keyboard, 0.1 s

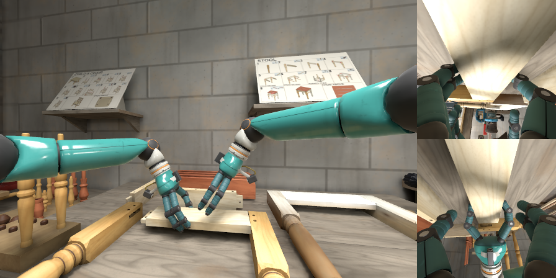R 3 177 450, -52 85 7, -14 -1 -99, 103, tips 0 -61 145, 12 60 147, -12 60 147. L -64 234 457, 52 85 -7, 12 1 99, 74, tips 0 47 145, 12 -44 147, -12 -45 147. Base. Head 12 0. Camera 959, 0 1 100, 100 0 0

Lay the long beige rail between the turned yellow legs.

L> x15
